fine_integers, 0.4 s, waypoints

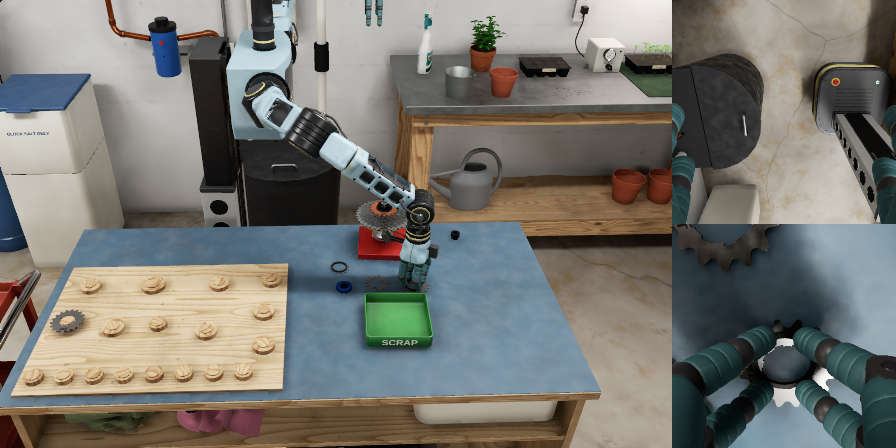R 455 -530 18, 0 0 -100, 43 90 0, 9, tips 20 -12 131, 19 13 131, -19 15 131, -19 -15 132. L 382 421 398, 0 0 -100, 0 -100 0, 112, tips 19 66 131, 19 -66 131, -19 -66 131, -19 66 131. Base. Camera 262 -1739 1031, 0 82 -57, 100 0 0
45494,-53000,1782,6942,30638,17,893,1970,-1180,13081,1857,1334,13146,-1857,1492,13138,-1857,-1458,13162,38243,42135,39783,31407,22,-37,11170,1858,6608,13105,1857,-6610,13103,-1857,-6611,13103,-1857,6610,13103,0,0,0

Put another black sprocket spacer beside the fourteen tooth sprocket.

44151,-52887,3869,7214,30580,24,0,1882,-373,12747,1857,-55,12498,-1857,111,12552,-1857,-52,12573,38266,42126,39784,31404,22,-19,11170,1858,6608,13105,1857,-6610,13103,-1857,-6611,13103,-1857,6611,13103,1,1,0
